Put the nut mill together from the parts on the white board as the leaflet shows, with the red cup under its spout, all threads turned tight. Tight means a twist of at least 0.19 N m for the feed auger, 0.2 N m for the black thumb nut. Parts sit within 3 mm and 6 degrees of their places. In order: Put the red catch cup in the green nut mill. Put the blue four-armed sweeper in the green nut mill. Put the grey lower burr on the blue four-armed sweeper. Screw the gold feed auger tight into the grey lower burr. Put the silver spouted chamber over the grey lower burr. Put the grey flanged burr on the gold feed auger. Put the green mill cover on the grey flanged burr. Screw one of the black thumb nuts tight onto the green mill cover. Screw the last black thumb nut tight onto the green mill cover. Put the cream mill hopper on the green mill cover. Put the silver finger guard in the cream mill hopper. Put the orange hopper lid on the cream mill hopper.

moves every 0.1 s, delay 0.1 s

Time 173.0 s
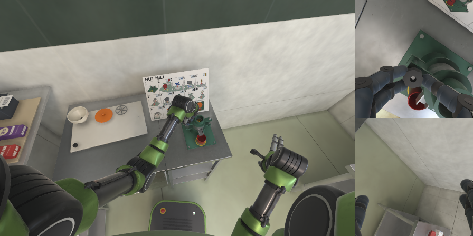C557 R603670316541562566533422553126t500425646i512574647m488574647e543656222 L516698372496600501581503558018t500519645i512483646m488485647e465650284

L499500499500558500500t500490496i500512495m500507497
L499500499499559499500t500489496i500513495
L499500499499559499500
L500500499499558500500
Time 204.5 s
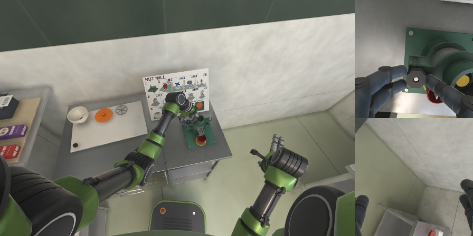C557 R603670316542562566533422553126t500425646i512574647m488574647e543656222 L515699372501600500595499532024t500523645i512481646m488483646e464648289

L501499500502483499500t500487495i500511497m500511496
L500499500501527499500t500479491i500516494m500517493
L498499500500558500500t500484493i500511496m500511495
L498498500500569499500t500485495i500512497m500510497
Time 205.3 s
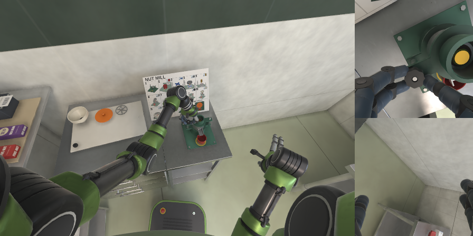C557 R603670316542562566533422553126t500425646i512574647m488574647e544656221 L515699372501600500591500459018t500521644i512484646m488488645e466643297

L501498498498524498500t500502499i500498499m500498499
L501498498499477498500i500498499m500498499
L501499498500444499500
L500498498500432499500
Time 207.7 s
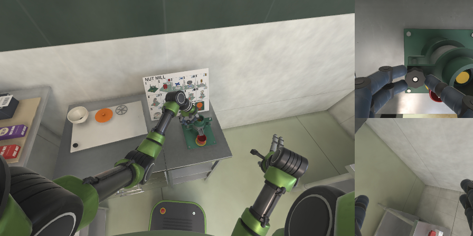C557 R603670316542562566533422553126t500425646i512574647m488574647e543656221 L515699372502600500597498524024t500523644i512482646m488484645e464647290

L501500500502465499500t500480492i500515494m500515494
L500500499501511499500m500513495
L499500499501549500500t500482493i500515495m500512496
L498499499500566500500
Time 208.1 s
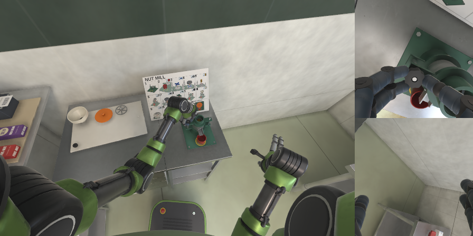C557 R603670316541562566533422553126t500425646i512574647m488574647e543656222 L515699372502600501587498550017t500520643i512485645m488488644e462651283

L499499499500571500500
L499499499499573499500t500484494i500514495m500511496
L500500499499573499500t500492498i500507498m500505498
L500499499499573499500t500500499i500500499m500499500
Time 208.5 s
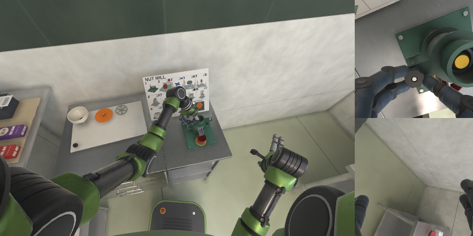C557 R603670316541562566533422553126t500425646i512574647m488574647e543656221 L515699372501600500594499467017t500520643i512484646m488489645e465644296

L501499500499543499500t500502500i500499500m500497501
L502498501499495499500t500503500m500494501
L503499501500454499500
L501499499500435499500
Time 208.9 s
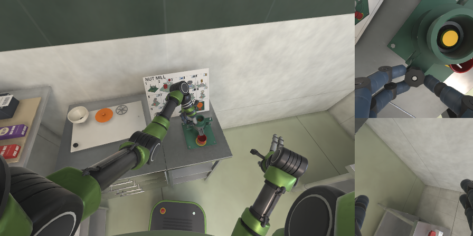C557 R603670316542562566533422553126t500425646i512574647m488574647e544656221 L515699372502600499578498438021t500522643i512481646m488487645e469637305

L500499497500429499500
L499499497500428499500t500502501i500499500m500496501
L500499497501429499500t500504502i500503501
L500499499501430499500t500499501i500502500m500500501
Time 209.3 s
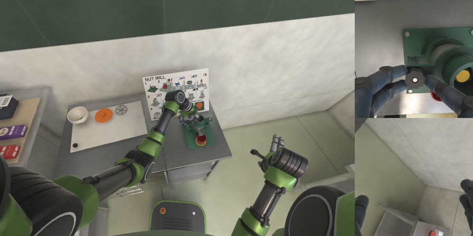C557 R603670316541562566533422553126t500425646i512574647m488574647e543656221 L515699372502600500598498520024t500523644i512482646m488483645e464647291

L501499501502444499500t500491498i500508498m500508498
L501499501502467499500t500480493i500513494m500515495
Lt500481492i500514494m500515494
Lt500487496i500512496m500510497
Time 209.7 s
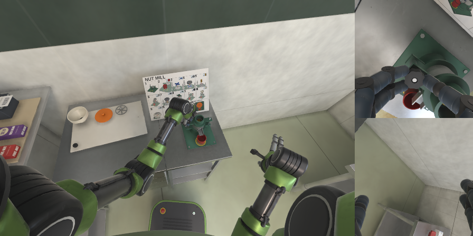C557 R603670316541562566533422553126t500425646i512574647m488574647e543656221 L515699372502600502570497572017t500520644i512485646m488486645e463651282

Lt500487496i500513496m500511497
Lt500485495i500515495m500512496
L499499499500499500500t500482493i500516494m500514495
hold
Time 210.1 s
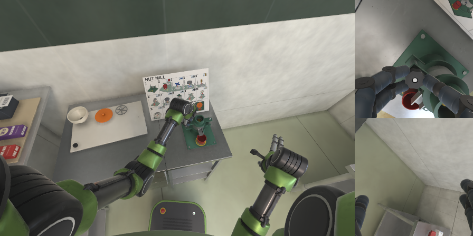C557 R603670316541562566533422553126t500425646i512574647m488574647e543656221 L515699372502600503569497572017t500520644i512486646m488487645e463652281

Lm500513495
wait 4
L500499500
hold
hold
L499499499500520500500
L499499499500539500500
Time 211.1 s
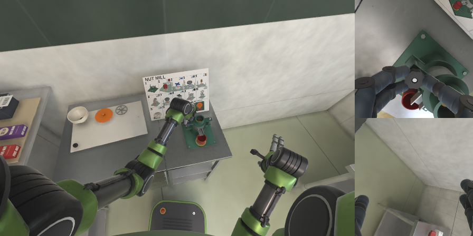C557 R603670316542562566533422553126t500425646i512574647m488574647e543656221 L516699372502600502569497572017t500520644i512486646m488487645e463651282

L499499499500553500500
L499499499500557500500
L500499499500559499500
L500499499500559499500i500517493m500512495
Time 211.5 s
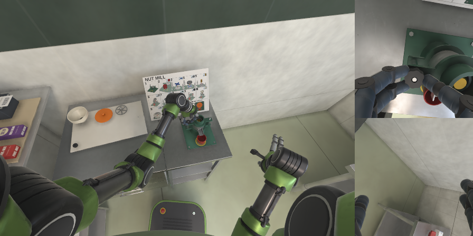C557 R603670316541562566533422553126t500425646i512574647m488574647e543656221 L515699372502600501598498519017t500520644i512485646m488488645e463649287

L499499501500559499500t500481492i500520491
L500499502500559499500t500482493i500522491m500508497
L501499503499559499500i500524490m500505498
L502498503499556499500i500521493m500506497
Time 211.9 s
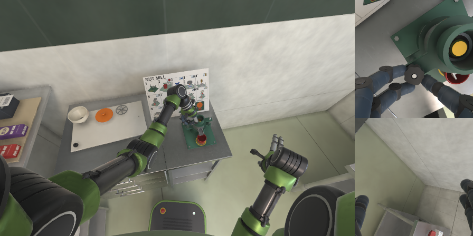C557 R603670317542562566533422553126t500425646i512574647m488574647e544656222 L515699372501600499587498450012t500518643i512482647m488496643e467642300

L503498503499540499500
Lt500482492i500522492m500504498
hold
hold
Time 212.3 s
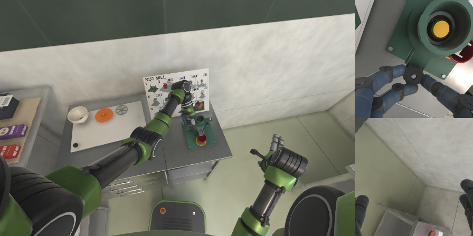C557 R603670316542562566533422553126t500425646i512574647m488574647e544656222 L515699371502600498558497419010t500517643i512481647m488500641e471634308

hold
L504498502500500500500t500487495i500518494m500501500
L504498502500499500500t500495499i500507499
Lt500501500i500499500m500499500
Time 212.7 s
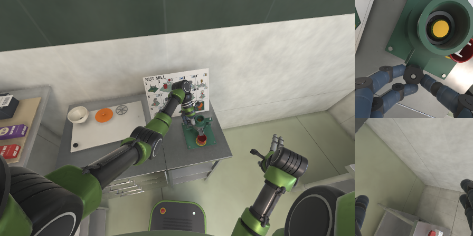C557 R603670316542562566533422553126t500425646i512574647m488574647e544656222 L515699372501600497558497419010t500517643i512481647m488500642e471633308

Lt500502500i500498500m500498500
Lt500503500i500497500m500496500
Lt500504500i500496500m500495500
Lt500508501i500495499m500482503
Lt500506501i500497499m500476504
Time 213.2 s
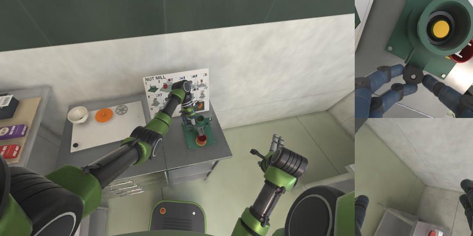C557 R603670316542562566533422553126t500425646i512574647m488574647e544656222 L515699372501600497559497419016t500520644i512477648m488499641e471633308

Lt500503501m500471505
L502498502m500470504
L498498498t500500501m500480503
L495497494m500499501
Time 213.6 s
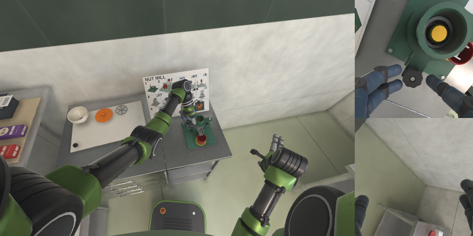C557 R603670316542562566533422553126t500425646i512574647m488574647e543656222 L515699372502600498559497419035t500526645i512475647m488473646e471633309

L495494494500498500500m500508500
L496491496500496500500m500510500
L498485498500493500500
L499481501500491500500t500505500i500496500m500498500
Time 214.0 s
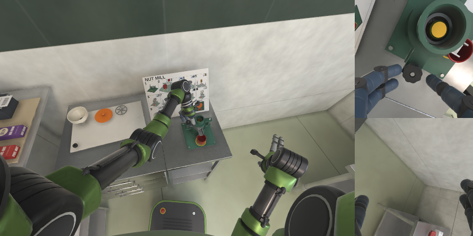C557 R603670316541562566533422553126t500425646i512574647m488574647e543656221 L514697371502600498560497420036t500526646i512475647m488472647e470635306

L495482512500490500500
L489485525501491500500i500496500
L478492536
L468500538501502499500
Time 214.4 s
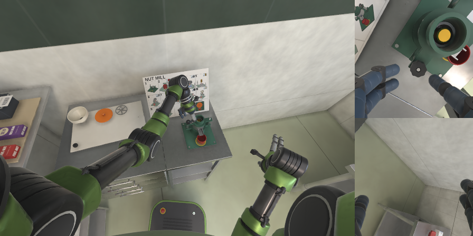C557 R603670316541562566533422553126t500425646i512574647m488574647e543656221 L513691375502600498569497428043t500530646i512471647m488471647e469634308

L459517527501511500500
L456532513503520500500
L455544498505525501500
L456547490506529500500
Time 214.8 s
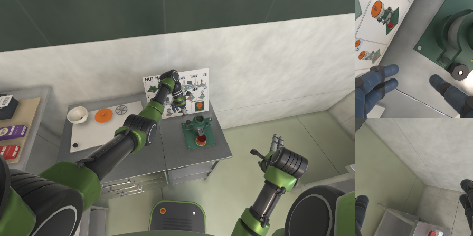C557 R603670316541562566533422553126t500425646i512574647m488574647e543656221 L500696385502600499561498421044t500531646i512470647m488470647e465625317

L457546486507532501500
L457542486507536502500
L457535488506539503500
L458528491505541503500
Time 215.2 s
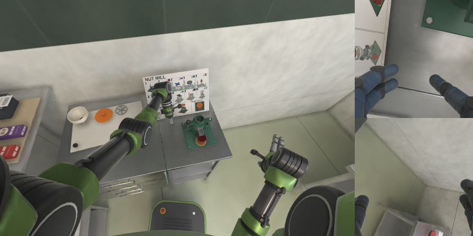C557 R603670316541562566533422553126t500425646i512574647m488574647e543656221 L484713382503600507527506404044t500531646i512470647m488470647e461629315

L459518494502542503500
L458511495500542504500
L454503497498541504500
L450499496496540505500
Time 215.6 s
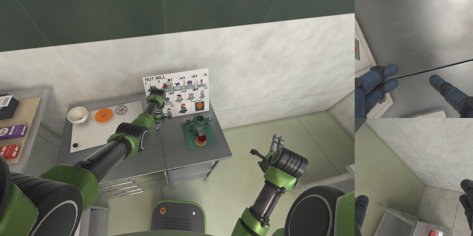C557 R603670316541562566533422553126t500425646i512574647m488574647e543656221 L469722380504600509476509403044t500531646i512470647m488470647e458632312

L444494496496538504500
L440489494496535503500
L438483491497531502500
L439477487498527502500
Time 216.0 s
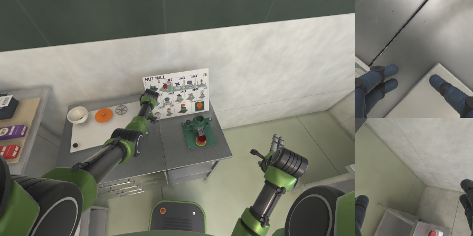C557 R603670316541562566533422553126t500425646i512574647m488574647e543656221 L450721378503600502434504425044t500531646i512470647m488470647e452637308

L441472484499522502500
L444469481500519502500
L446467479500516501500
L447466478500516501500
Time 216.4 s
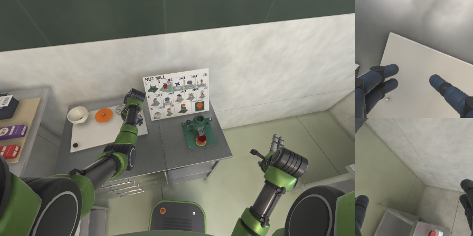C557 R603670316542562566533422553126t500425646i512574647m488574647e544656221 L429712373502600500415501448044t500531646i512470647m488470647e445646296

L446466478500516501500
L446466479501517501500
L446467479501518501500
L445468478501519501500
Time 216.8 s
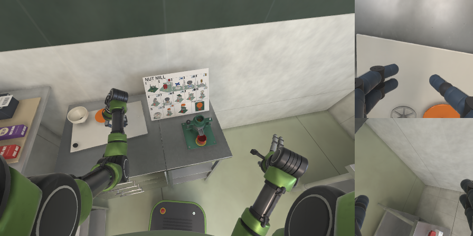C557 R603670316542562566533422553126t500425646i512574647m488574647e544656221 L410700365501600500406501466044t500531646i512470647m488470647e440651286

L445468478500519501500
L445468478500519501500
L446469478500519501500
L446469479500519501500
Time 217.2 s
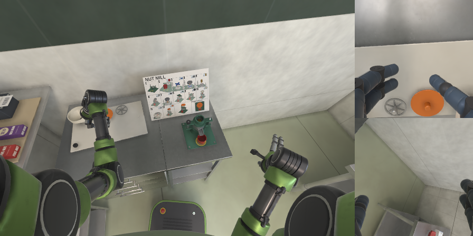C557 R603670316542562566533422553126t500425646i512574647m488574647e544656221 L390689358501600500401501489044t500531646i512470647m488470647e435653280

L449470480501518501500
L453473482501517501500
L461477484500514501500
L469481487500511501500
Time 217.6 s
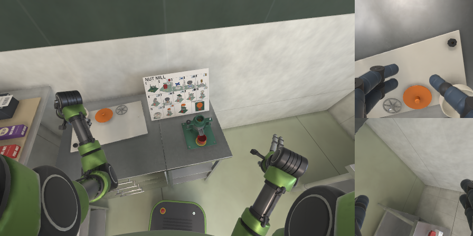C557 R603670316542562566533422553126t500425646i512574647m488574647e544656221 L371678351501600500401501512044t500531646i512470647m488470647e429653278

L482488492500507501500
L492494496
hold
hold
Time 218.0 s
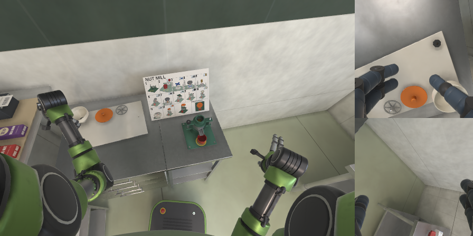C557 R603670316542562566533422553126t500425646i512574647m488574647e544656222 L363674348500600500403500522044t500531646i512470647m488470647e426652278

hold
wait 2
L502500498
L503499498
hold
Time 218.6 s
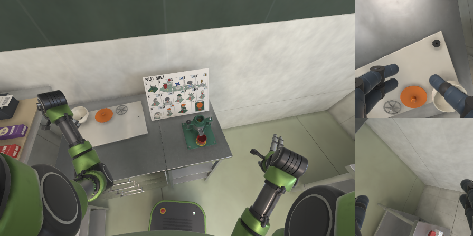C557 R603670316542562566533422553126t500425646i512574647m488574647e544656221 L363674347500600500403500522044t500531646i512470647m488470647e426652278

hold
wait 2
R501501499 L500501499
R501506499e500507501 L500506499e500506500
R501513499e501514501 L501513499e500514501
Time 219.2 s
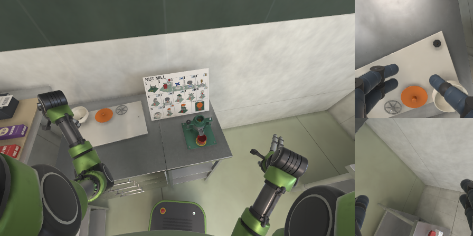C557 R603670316542562566533422553126t500425646i512574647m488574647e544656221 L364674347500600500403500522044t500531646i512470647m488470647e426652278

R500521499e500522500 L501520499e500521500
R500527499e499524499 L501526499e500525499
R501530499e499525498 L500529499e501526499
R501530499e499525499 L501529499e501526499
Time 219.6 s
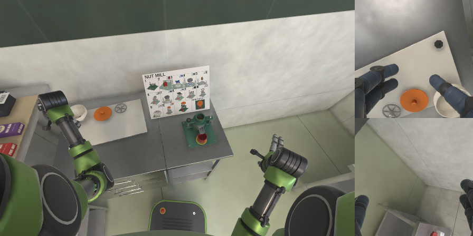C557 R603671316542562566533422553126t500425646i512574647m488574647e544656221 L364674348500600500403500522044t500531646i512470647m488470647e426652278

R501527498e500525500 L501526499e500525499
R500525498e500525500 L501525498e500525500
R500524499e500525500 L501524498e500525500
R500524499e501525501 L500523499e500525500
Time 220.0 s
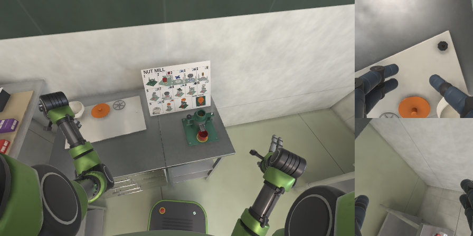C557 R603672316542562566533422553126t500425646i512574647m488574647e543656221 L364675348500600500403500522044t500531646i512470647m488470647e426652277

R501525499e500525501 L500524499e500525501
R501525499e500525501 L500524499e500525501
R501523499e501525501 L501523499e500525500
R501523499e501525501 L501523499e500525500
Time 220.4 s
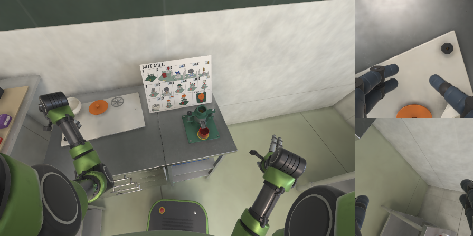C557 R603672316542562566533422553126t500425646i512574647m488574647e544656221 L363675347500600500403500522044t500531646i512470647m488470647e426652277

R501522499e501525501 L501521499e499524501
R501518499e502525503 L501516499e498523502
Re502517503 L501509499e498515502
R500503499
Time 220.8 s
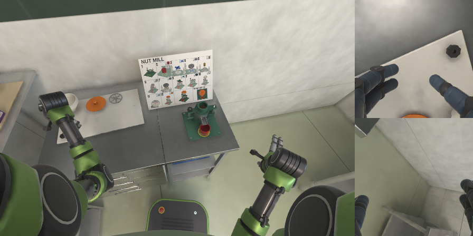C557 R603671316542562566533422553126t500425646i512574647m488574647e544656221 L364674347500600500403500522044t500531646i512470647m488470647e426652278

hold
L500499499
hold
hold
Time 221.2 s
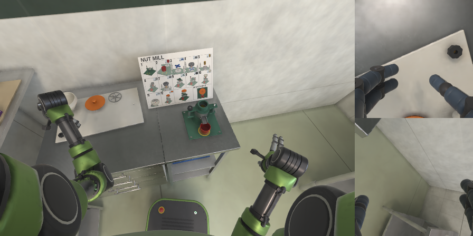C557 R603670316542562566533422553126t500425646i512574647m488574647e544656222 L364673347500600500403500522044t500531646i512470647m488470647e426652278

L491503497
L481507496
L470511494
L465513494
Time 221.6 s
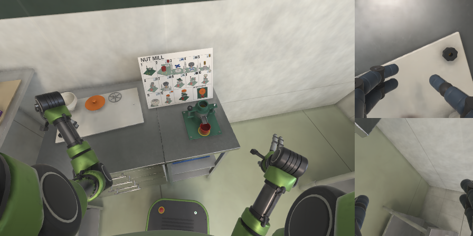C557 R603670316542562566533422553126t500425646i512574647m488574647e544656222 L359675347500600500403500522044t500531646i512470647m488470647e425652278

L464514493
L466514493500500500500
L471512494
L477510495
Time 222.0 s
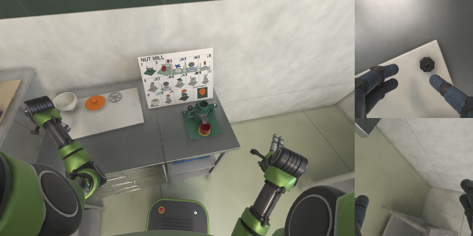C557 R603670316542562566533422553126t500425646i512574647m488574647e544656222 L347680345500600500403500522044t500531646i512470647m488470647e419650279

L486506497
hold
hold
hold
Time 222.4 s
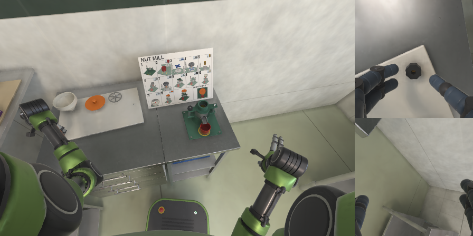C557 R603670316542562566533422553126t500425646i512574647m488574647e544656222 L342683344500600500403500522044t500531646i512470647m488470647e417649279

L502505500
L502511501
L502515501
L501514500
L501512499
